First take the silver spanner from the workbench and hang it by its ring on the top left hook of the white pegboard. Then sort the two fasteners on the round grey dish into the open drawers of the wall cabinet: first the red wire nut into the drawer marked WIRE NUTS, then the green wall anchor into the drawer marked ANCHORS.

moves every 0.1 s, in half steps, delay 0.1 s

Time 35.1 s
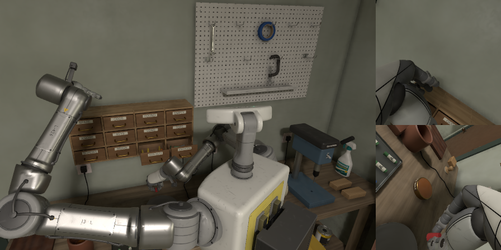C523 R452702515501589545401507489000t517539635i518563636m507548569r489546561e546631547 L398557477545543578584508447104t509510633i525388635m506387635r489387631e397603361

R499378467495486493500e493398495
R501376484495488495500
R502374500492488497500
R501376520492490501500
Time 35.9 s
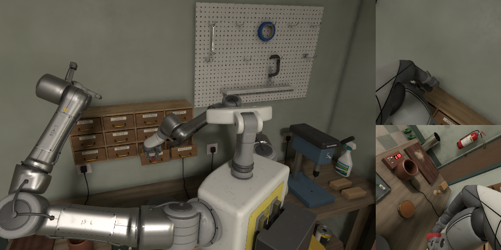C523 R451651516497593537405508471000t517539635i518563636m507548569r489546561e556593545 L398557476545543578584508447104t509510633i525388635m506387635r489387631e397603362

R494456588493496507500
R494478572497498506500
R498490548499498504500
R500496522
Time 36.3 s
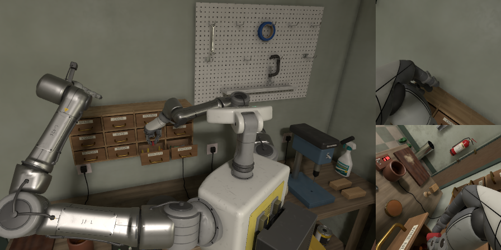C523 R449640534491595531406502467000t517539635i518563636m507548569r489546561e563590545 L398557477545543578584508447104t509510633i525388635m506387635r489387631e397603362

Rt503510497i501491497m500501499r500501499
hold
hold
hold
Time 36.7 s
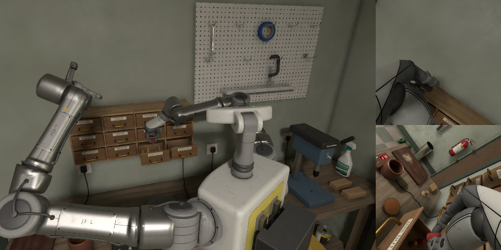C523 R449640536490595531406501467000t517539635i517563636m507549568r489547560e564591546 L398557477545543578584508447104t509510633i525388635m506387635r489387631e397603361

hold
R503510505504496501500
R505520507510494500500
R506530511516490501500
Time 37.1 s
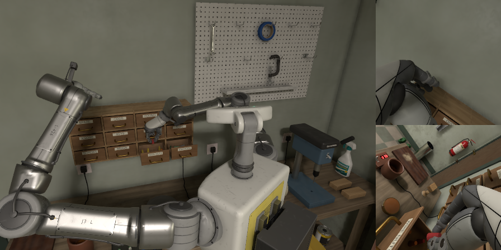C523 R449641537490594532406502466000t517540635i517563636m507549568r489547560e564591546 L398557477545543578584508447104t509510633i525388635m506387635r489387631e397603362

R506538515520486501500
R505546521520486501500
R502550527518490501500e493526507
R497548530510494500500e489522504
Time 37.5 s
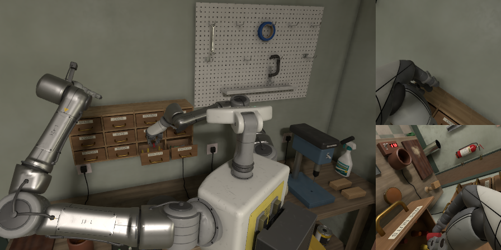C523 R449649541486589544410507458000t517540635i517563636m507549568r489547560e565596547 L398557477545543578584508447104t509510633i525388635m506387635r489387631e397603361

R493544531
R493540531
R493536531
R496532526
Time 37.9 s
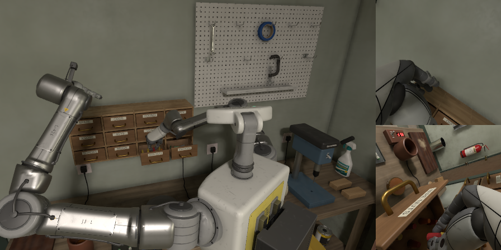C523 R447659548485587547411509456000t517540635i517563636m507549568r489547560e563601548 L398557477545543578584508447104t509510633i525388635m506387635r489387631e397603362

R497526518
R498520510
R502518502
hold
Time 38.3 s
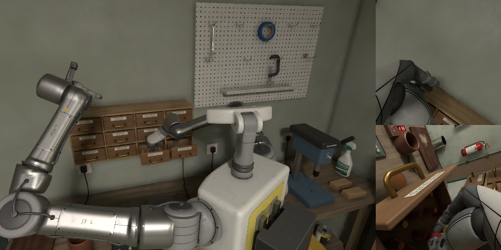C523 R446666553485587547411509456000t517540635i517563636m507549568r489547560e562605549 L398557477545543578584508447104t509510633i525388635m506387635r489387631e397603362

R502500498
hold
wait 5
Rt501505499i500495499
Rt500499500i500499500
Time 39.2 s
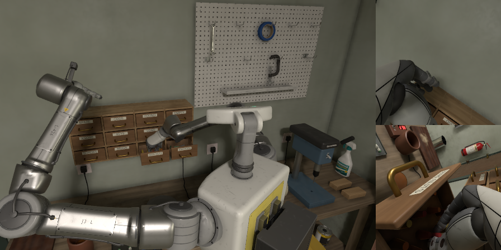C523 R446667553485587547411509456000t517540635i517563636m507549568r489547560e562606549 L398557477545543578584508447104t509510633i525388635m506387635r489387631e397603362

Ri500501500
Rt500499500
Ri500501500
Rt500499500i500501500
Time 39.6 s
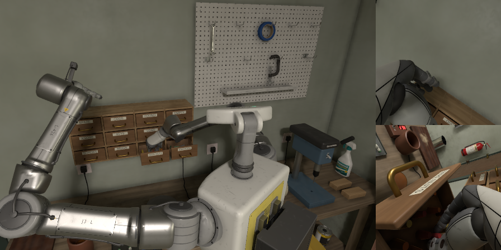C523 R446667553485587547411509456003t516538635i517564636m507549568r489547560e562606549 L398557477545543578584508447104t509510633i525388635m506387635r489387631e397603362

Rt499496499i499505499
hold
Ri500503500m500500502r500499503
Rt500499500i500499500m500498507r500499505
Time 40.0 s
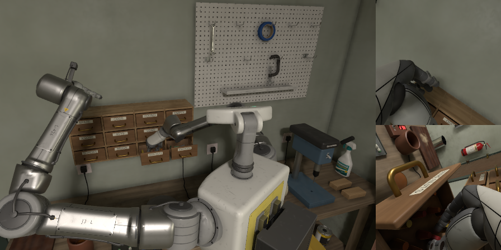C523 R446667553485587547411509456007t516535634i517568635m507549568r489547560e562606549 L398557477545543578584508447104t509510633i525388635m506387635r489387631e397603362

R505488495m500499505r500499506
R506472487m499499507r500499506
R510454473m499501504r500499505
R515442458m499501504r500498504
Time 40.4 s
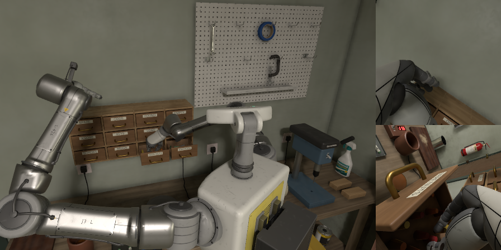C523 R446664552485587547411509456007t516534634i517567635m507547574r489545566e563604549 L398557477545543578584508447104t509510633i525388635m506387635r489387631e397603362

R519436448m500500502r500498503
R519432444m500500502r500499502e504458490
R516440452m500500502e502460490
R514456466m500500502
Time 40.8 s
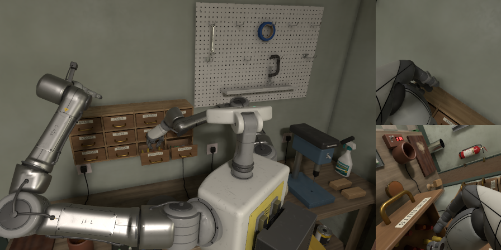C523 R449651542485587547411509456007t516534634i517567635m507548578r489543571e565596547 L398557477545543578584508447104t509510633i525388635m506387635r489387631e397603361

R509474479
R506488491m500499501
R502496498500500500500
hold
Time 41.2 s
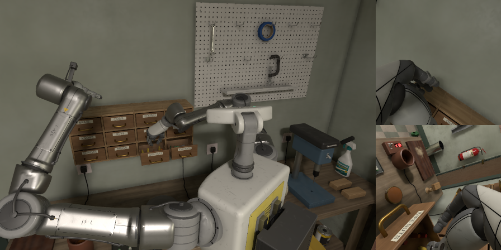C523 R451645537485587547411509456007t516534634i517567635m507547580r489543571e566592546 L398557477545543578584508447104t509510633i525388635m506387635r489387631e397603362

hold
Rt500499501i500502501
Rt498490502i499513502
Rt496474502i499529502
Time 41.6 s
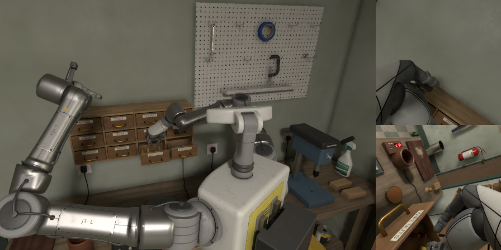C523 R451645537485587547411509456008t516533635i517568636m507547580r489543571e566592546 L398557477545543578584508447104t509510633i525388635m506387635r489387631e397603361

Rt494463499i499536499
Rt495466497i501532497
Ri501519497
hold
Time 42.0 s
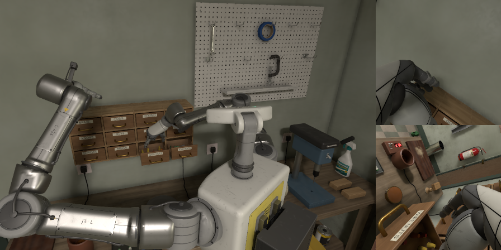C523 R451645537485587547411509456066t509495634i516608635m507547580r489543571e566592546 L398557477545543578584508447104t509510633i525388635m506387635r489387631e397603361

hold
hold
R505508481498504498500t501505501i500497501
R508520461496508497500t501508501i499493501
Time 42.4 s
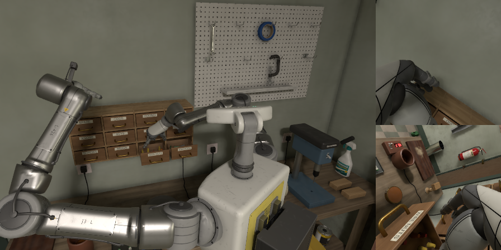C523 R451645537486587547410509456072t509491633i517610635m507547580r489543571e566592546 L398557477545543578584508447104t509510633i525388635m506387635r489387631e397603361

R512536439495512495500t502511500i500490500
R515550421493516493500t502510500i500490500
R515568411491522492500t501509500i500491499
R514582415489528494500t502509497i500491496
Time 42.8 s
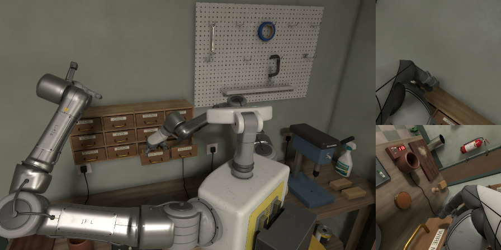C523 R454654522494589544407511466053t511503634i516599636m507547580r489543571e561595547 L398557477545543578584508447104t509510633i525388635m506387635r489387631e397603361

R514598427488534496500t502510493i500490492e439562502
R515608446490538500500t503510490i500490490e445576501
R517616470489546506500t502510491i500490492
R519620495488554512500t502510494i500490495
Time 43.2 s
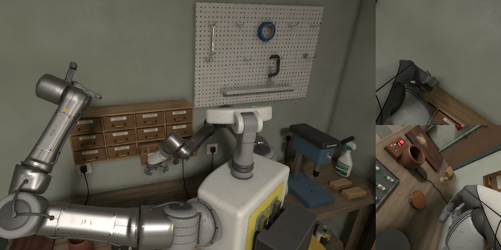C523 R457677508507593537401511491034t514516626i516585627m507547580r489543571e548608547 L398557476545543578584508447104t509510633i525388635m506387635r489387631e397603362

R519614517487558516500t502508497i501490498
R521608534489558520500i501490500e517612497
R523602546490558523500t501503500i501495500e531604495
R524592555492558525500t501503500i501495500e540596492
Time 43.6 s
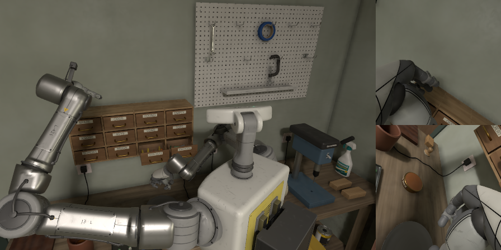C523 R460702512508597524406499534019t515525622i517573624m507547580r489543571e548633547 L398557477545543578584508447104t509510633i525388635m506387635r489387631e397603361

R523588560494558527500t501505501i501496500e541594486
R522586564494558527500t500503500e541590482
R524586565495556530500t501504500i500498500e540586478
R524582565497554530500t500501500e539580474
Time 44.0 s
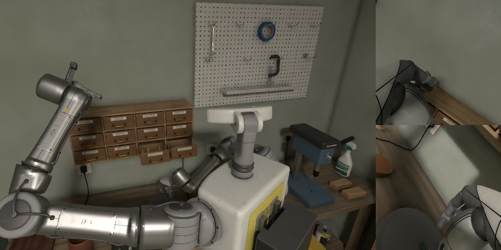C523 R464722525497599516431486571013t516529622i519569624m507547580r489543571e557654544 L398557477545543578584508447104t509510633i525388635m506387635r489387631e397603361

R524576561497550530500t500504499i500496498m500500499r500500499e533572471
R522566552497544528500t500501500i499500500m500500501r500500501e527562472
R518548539499532520500i500499500m500500501e516546478
R512530526500522514500t500503499i500498499m500500499r500500499e507528485
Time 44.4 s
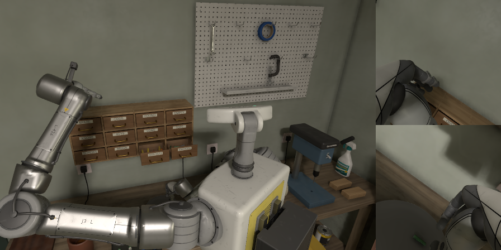C523 R468738537483597517464478591009t517531622i518567623m507547580r489543571e565669539 L398557477545543578584508447104t509510633i525388635m506387635r489387631e397603361

R506514513t500501500i500501500m500501500r500500499e499514492
Rt500502500i500501500r500500499
Rr500500501
Rm500500501
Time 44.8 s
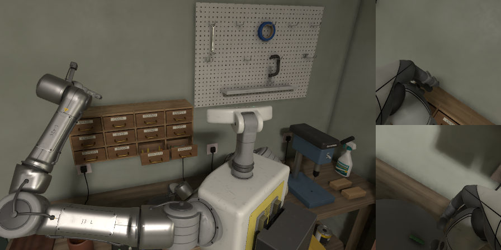C523 R469741539480596518471476593009t517533622i518568623m507547580r489543571e566673537 L398557477545543578584508447104t509510633i525388635m506387635r489387631e397603362

R500498500
R495506503497502495500
R489516506491502490500
R482524509488500486500
R480528513485500481500
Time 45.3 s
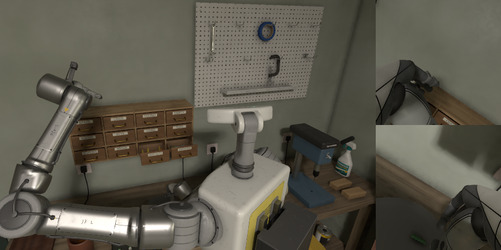C523 R468743540484597515471480594008t517533622i518568623m507547580r489543571e564673536 L398557477545543578584508447104t509510633i525388635m506387635r489387631e397603362

R480530513485500481500
R482534511486500484500
R489532506491500490500e467502493
R498526502
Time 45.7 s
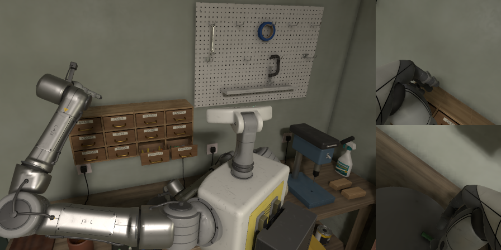C523 R463750542497600505469495595008t517533622i518569623m507547580r489543571e556673535 L398557477545543578584508447104t509510633i525388635m506387635r489387631e397603362

R502514500
hold
R502498498500500500500
R502500498
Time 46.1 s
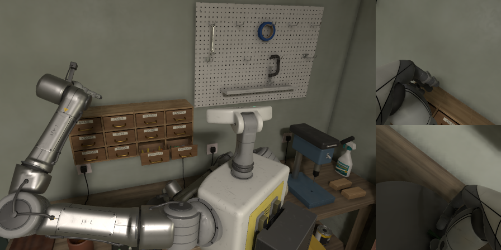C523 R463754543498600503469496595008t517533622i518569623m507547580r489543571e554674534 L398557477545543578584508447104t509510633i525388635m506387635r489387631e397603361

Rt500501500i500499500
R502498500t500504500i500496500
hold
R504496499t501504500i501495500
Rt501504500i501495500
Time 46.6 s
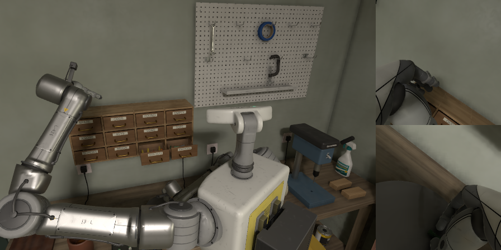C523 R463754543499600503469497595004t517536622i518566624m507547580r489543571e554674534 L398557477545543578584508447104t509510633i525388635m506387635r489387631e397603362

Rt501504500
R502498500t501504500i500495500
Rt501504500i500495500
Rt500504500i500495500
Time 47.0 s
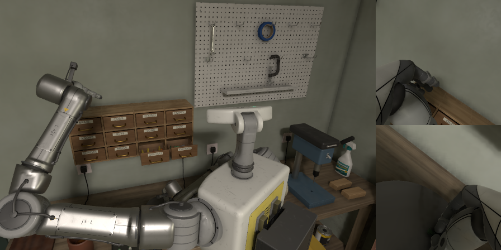C523 R463754543499600503469497595000t518541622i519561624m507547580r489543571e554674534 L398557477545543578584508447104t509510633i525388635m506387635r489387631e397603362

Rt500499500i500499500
Rt500503499i501497498m500500499r500500499
Rt500505498i501496497m500500496r500500497
hold
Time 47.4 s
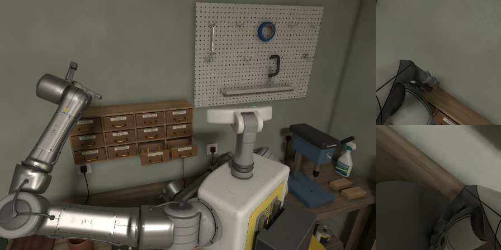C523 R463754543499600503469497595000t518541622i519559624m507547580r489543571e554674534 L398557477545543578584508447104t509510633i525388635m506387635r489387631e397603362

Ri501495498m500500496r500500497
Rm500500497r500500497
Rm500500497r500500497
R502492498m500500497r500500497
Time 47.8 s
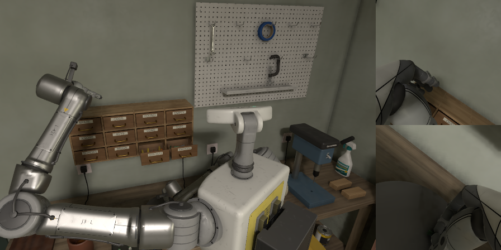C523 R463754543499600503469497595000t518542622i520558624m507547575r489544567e554674534 L398557477545543578584508447104t509510633i525388635m506387635r489387631e397603362

R502482498
R502476498502500502500i500496498m500500497r500501497
R505472495505500505500
R508470487508500511500
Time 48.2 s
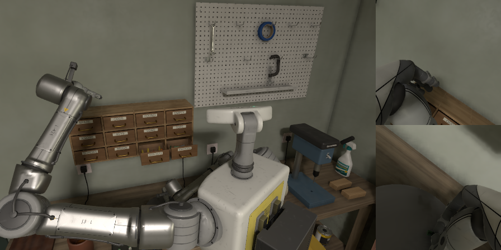C523 R463751542498600504469496595000t518542622i520558624m507547572r489544564e555673535 L398557477545543578584508447104t509510633i525388635m506387635r489387631e397603362

R509468481512498514500t501505498m500501498r500501499
R509472483512500514500e512500502
R506480489508500511500
R503490494
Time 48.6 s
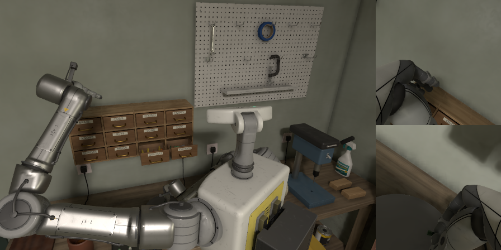C523 R464744540489599511470486594000t518542622i519558624m507548570r489545562e559673536 L398557477545543578584508447104t509510633i525388635m506387635r489387631e397603361

hold
hold
hold
R508486491497492493500
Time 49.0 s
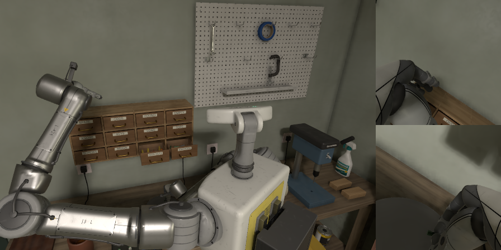C523 R464743539487598513470484594000t518542622i519558624m507548569r489545562e559673536 L398557477545543578584508447104t509510633i525388635m506387635r489387631e397603362

R515472482494484487500
R521454473489474480500
R528440462484464473500
R533430457481456468500e506414537
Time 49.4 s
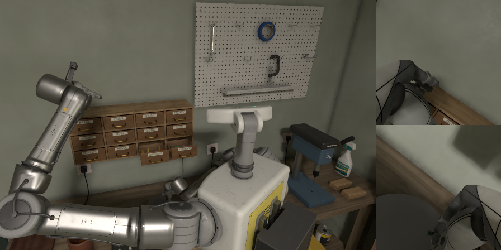C523 R467738535494600507458491590000t518542622i519558624m507548569r489545562e561667539 L398557477545543578584508447104t509510633i525388635m506387635r489387631e397603361

R536426453479452466500e502402537
R538422452479450468500
R542420452479448470500
R544416455478446472500
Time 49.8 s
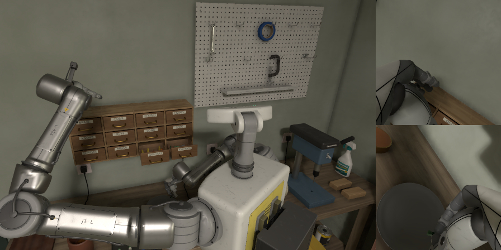C523 R475723525517598496430515570000t518542622i519558624m507548569r489545562e564648547 L398557477545543578584508447104t509510633i525388635m506387635r489387631e397603361

R543412458478446474500
R542406464479444478500
R541398474481444483500
R534388489483446491500
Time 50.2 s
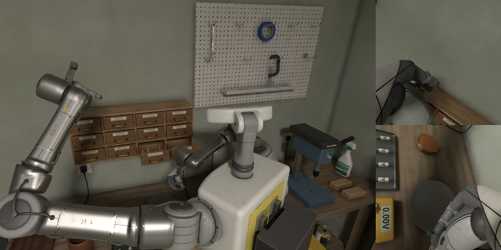C523 R485704516537593493413537533000t518542622i519558624m507548569r489545562e567629550 L398557477545543578584508447104t509510633i525388635m506387635r489387631e397603361

R526380504486450500500
R517378521494456509500e550420494
R510378536501462518500e555428489
R506384550508466526500
